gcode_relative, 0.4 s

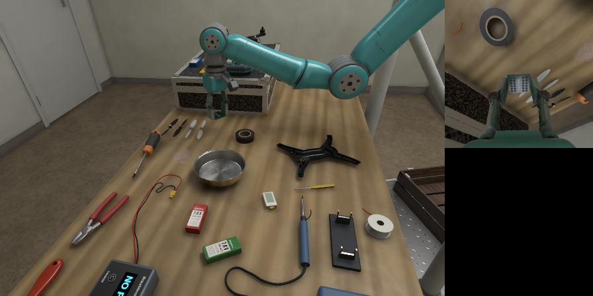R 943 -123 74, 3 0 -100, 86 50 3, 42. Camera 979 693 488, -4 -82 -56, -99 10 -7

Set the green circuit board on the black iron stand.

G91 G1 X-33.6 Y79.0 Z18.7 A2.3 B-5.8 C-8.0 S35.8
